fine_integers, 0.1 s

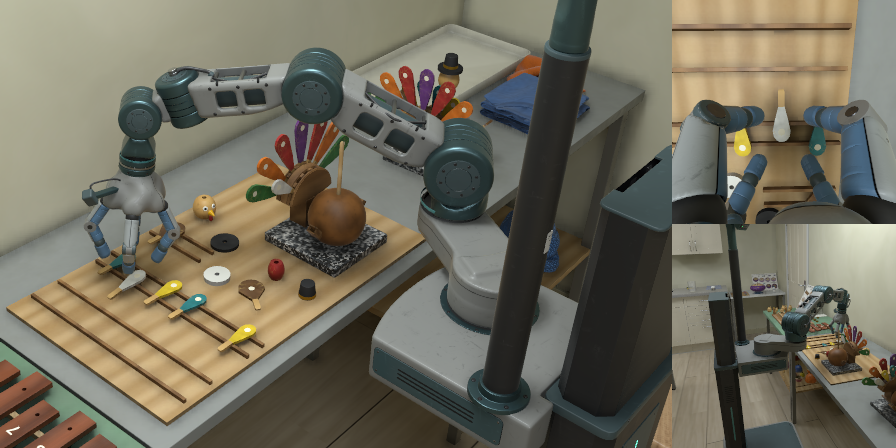R 625 256 80, 1 14 -99, 71 -70 -9, 69, tips 0 -44 157, 44 0 157, 0 44 157, -44 0 157. Base. Camera -516 1151 1114, 51 -66 -56, -76 -64 6
62514,25569,8006,-27862,-11550,-988,6871,0,-4383,15725,4393,0,15744,0,4388,15720,-4390,0,15740,0,0,0

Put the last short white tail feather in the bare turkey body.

62405,25833,8274,-25557,-10687,-2085,6895,0,-4385,15722,4385,0,15752,0,4412,15690,-4397,0,15703,-4,2,2
